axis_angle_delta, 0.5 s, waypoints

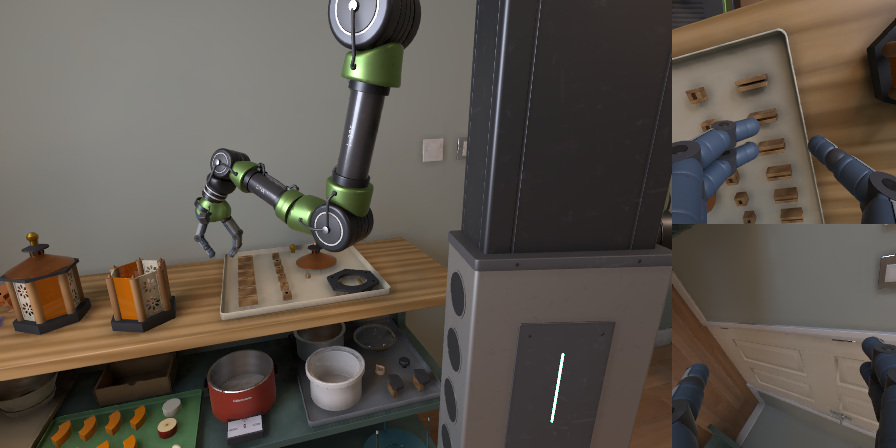R 476 -258 247, 84 -8 -54, 53 -5 84, 126, tips 0 -75 146, 12 74 147, -12 74 147. L 323 608 149, 2 -8 -100, 6 100 -8, 41, tips 0 30 145, 12 -29 147, -12 -29 147. Base. Camera -594 288 487, 96 1 -29, 0 -100 -3

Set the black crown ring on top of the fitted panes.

right position: 0.0 0.0 0.0; rotation: 0.72 -0.22 0.66 0.1; index: 0.0 0.0 0.0; middle: 0.0 0.0 0.0
left position: 7.7 -19.9 -5.7; rotation: 0.09 -0.04 -1.00 36.8; gripper: 4.1; thumb: 0.0 0.0 0.0; index: 0.0 0.0 0.0; middle: 0.0 0.0 0.0
